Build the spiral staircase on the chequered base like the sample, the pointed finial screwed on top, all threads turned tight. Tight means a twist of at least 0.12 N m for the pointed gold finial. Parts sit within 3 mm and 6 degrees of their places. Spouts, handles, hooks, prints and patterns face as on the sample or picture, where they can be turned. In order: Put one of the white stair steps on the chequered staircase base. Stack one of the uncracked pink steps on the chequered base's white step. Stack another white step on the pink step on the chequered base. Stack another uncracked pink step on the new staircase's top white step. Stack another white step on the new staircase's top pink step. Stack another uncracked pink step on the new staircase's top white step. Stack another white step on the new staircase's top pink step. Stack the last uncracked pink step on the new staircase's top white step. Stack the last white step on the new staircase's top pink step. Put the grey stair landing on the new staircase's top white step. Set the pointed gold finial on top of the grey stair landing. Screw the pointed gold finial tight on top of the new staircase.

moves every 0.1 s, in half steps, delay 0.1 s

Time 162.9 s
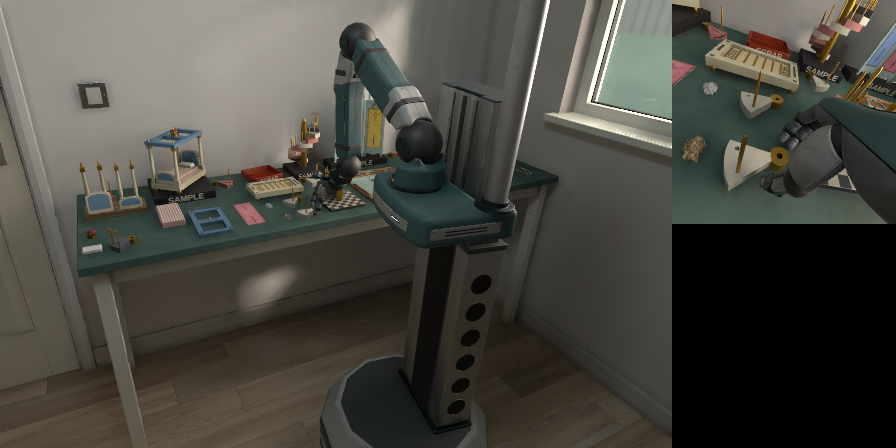C527 R492664609465593494483500599045t515517624i521577625m504577625e521529581

Rm500495500
Rt500504500i500495500m500495500
Rm500495500
Rt500503500i500496500m500495500
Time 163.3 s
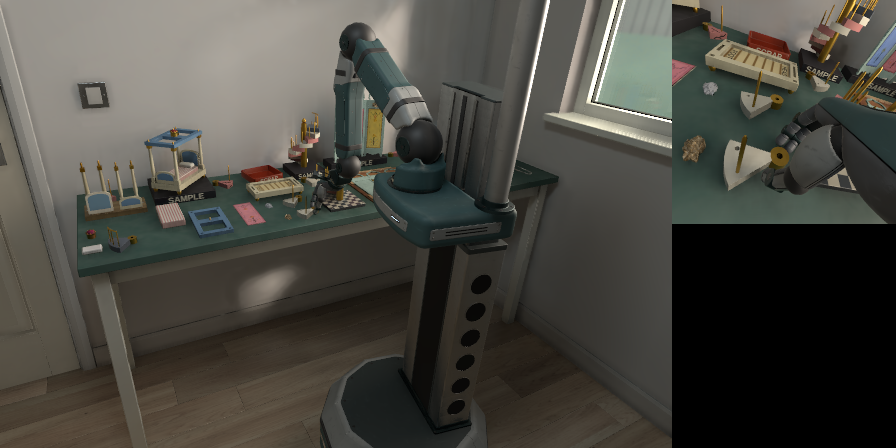C527 R492664609465593494483500599033t515522624i521571625m504570625e521529581

Rt500503500i500495500m500495500
Rt500503500m500495500
Rt500504500i500495500m500495500
Rt500504500i500495500m500494500
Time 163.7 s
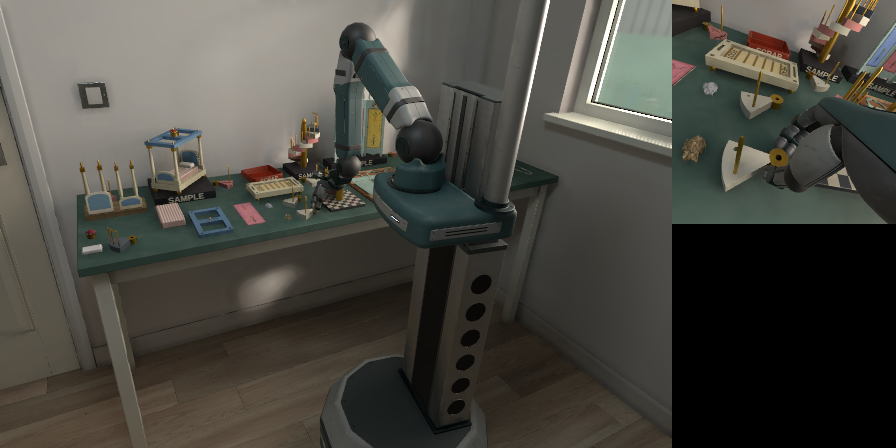C527 R492664609465593494483500599024t515526624i521566625m504564626e521529581

Rt500504500i500495500m500497500
Rt500499500i500495500m500500499
R500500500t500509498i500496498m500497498
Rt501518495i500491496m500494497
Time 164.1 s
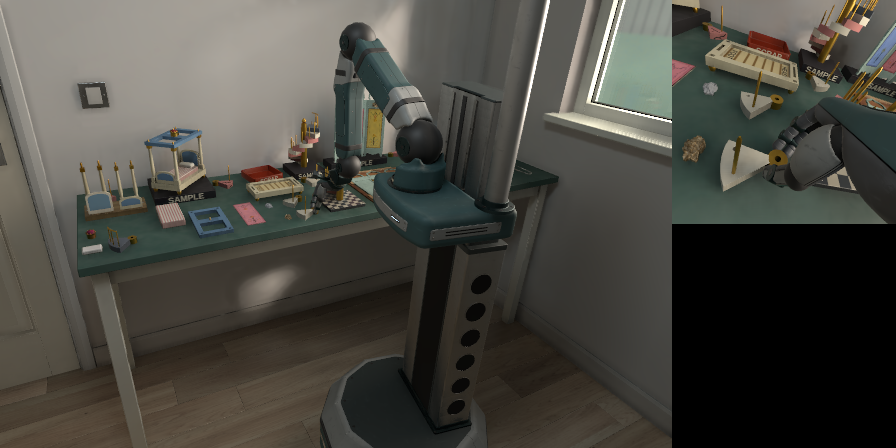C527 R492664609465593494483500599021t516525625i521562626m504562625e521528581

Rt501519495
Rt501516495m501494498
Rm501493498
hold
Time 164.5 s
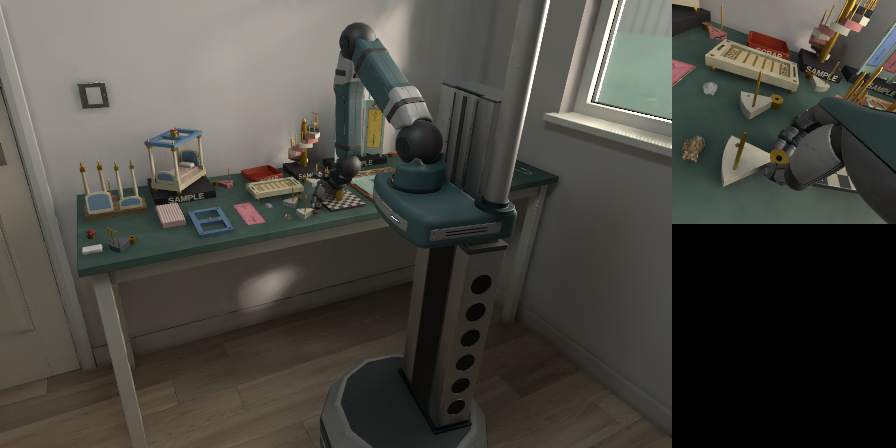C527 R492664609465593494483500599018t516529624i521561625m504562625e521528581

hold
R500488500
R500472500
R500456500500500500500
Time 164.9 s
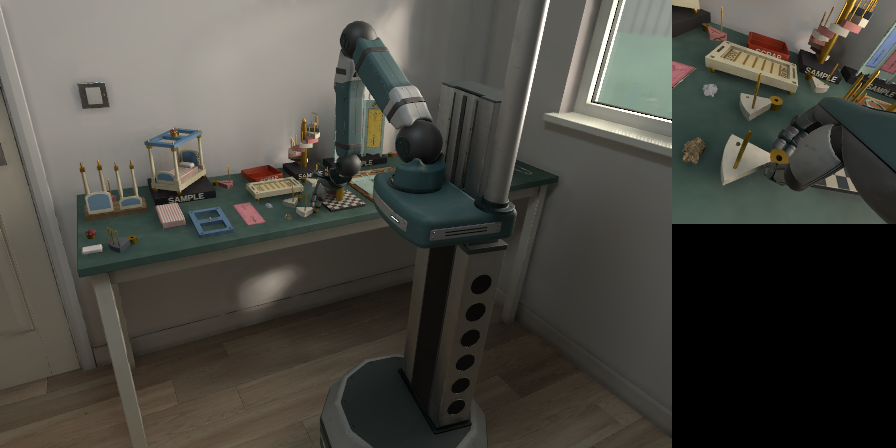C527 R492663609465593494483500599018t516529624i521561625m504562626e522528580

R500444500
R500428506
R501416516500502500500
R506408525500506500500t500516495i499491497m500492497
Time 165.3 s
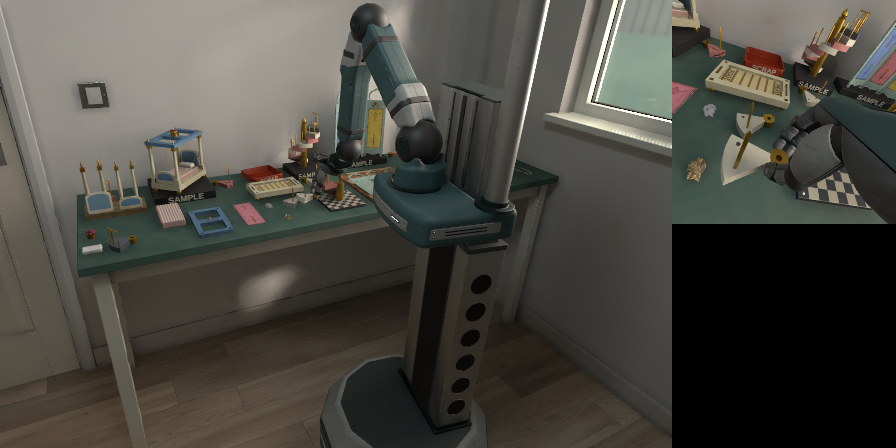C527 R492649610465593494484500599018t516529624i521561625m504562626e528517572

R507406535500506500500t501519495i499489497m500491497
R507408544500508500500t501521493i499488496m500490496
R510412549500510500500t501522493i499487496m501490496
R514416554500510500500
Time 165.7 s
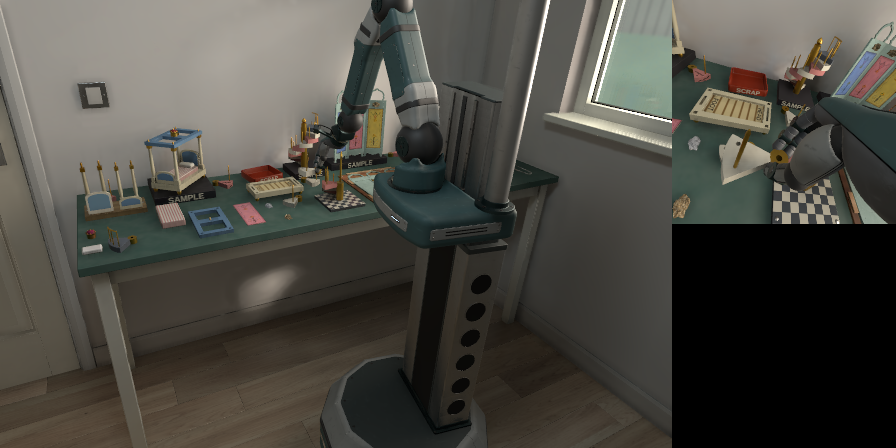C527 R494628618464593496489500599017t516529624i521561625m503562626e540504558

R517424554500510500500
R516436549500508500500
R514448542500508500500
R511460531500506500500
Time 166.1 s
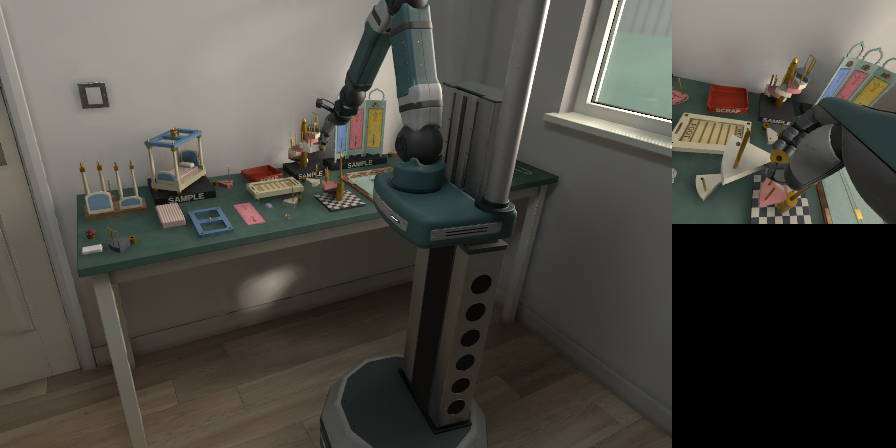C527 R497613629464593499496500600017t516529624i521561625m504561626e547500549

R510472521
R506486511t500519494i499490496m500492496
Rt500515496i500492497m500493497
R501500501500500500500
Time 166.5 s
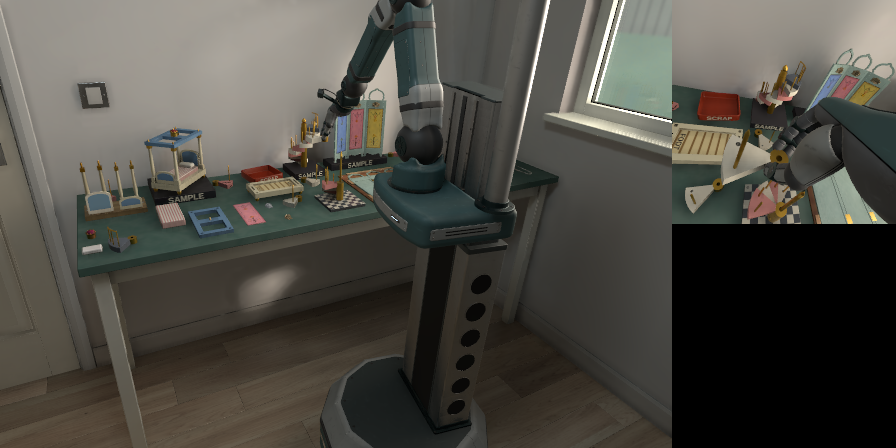C527 R498608633464593499499500600017t516529624i521561625m504561625e549499547

hold
B499500501
B491500505
B477500512
